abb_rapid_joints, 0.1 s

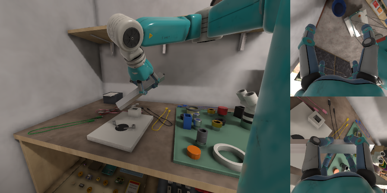R joints 84 72 -81 128 -116 115 45, 415 -396 204, 25 -68 -69, -92 -39 4, 39, tips 0 -26 122, 26 0 122, 0 27 122, -26 0 122. L joints 100 77 -57 104 -59 115 -15, 373 302 397, -5 1 -100, 28 -96 -2, 126, tips 0 73 123, 73 0 123, 0 -73 123, -73 0 123. Torso joints 446. Base. Head -49 14. Camera 138 -71 269, 64 -73 -25, -75 -66 0
T_ROB_R: MoveAbsJ [83.6,72.4,-81.1,128.2,-116.1,114.6,45.4], vmax, fine, tool0;
T_ROB_R: g_MoveTo 38.9;
T_ROB_R: Set_thumb [0.0,-25.8,122.1];
T_ROB_R: Set_index [25.9,0.0,122.5];
T_ROB_R: Set_middle [0.0,26.5,122.3];
T_ROB_R: Set_ring [-26.3,0.0,122.5];
T_ROB_L: MoveAbsJ [100.4,76.6,-57.3,103.6,-59.3,115.2,-15.4], vmax, fine, tool0;
T_ROB_L: g_MoveTo 126.1;
T_ROB_L: Set_thumb [0.0,72.7,123.1];
T_ROB_L: Set_index [72.8,0.0,123.1];
T_ROB_L: Set_middle [0.0,-72.8,123.1];
T_ROB_L: Set_ring [-72.8,0.0,123.1];
Set_torso [445.9];
Set_base [0.0,0.0,0.0];
Set_head [-48.8,14.3];

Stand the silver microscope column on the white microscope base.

T_ROB_R: MoveAbsJ [93.2,65.1,-90.4,121.7,-115.4,115.4,41.4], vmax, fine, tool0;
T_ROB_R: g_MoveTo 24.3;
T_ROB_R: Set_thumb [0.0,-0.4,108.7];
T_ROB_R: Set_index [-10.9,0.0,98.9];
T_ROB_R: Set_middle [0.0,-9.6,99.8];
T_ROB_R: Set_ring [9.8,0.0,100.1];
T_ROB_L: MoveAbsJ [100.4,76.7,-57.3,103.6,-59.2,115.2,-15.4], vmax, fine, tool0;
Set_base [0.1,-0.1,0.0];
Set_head [-48.6,14.4];
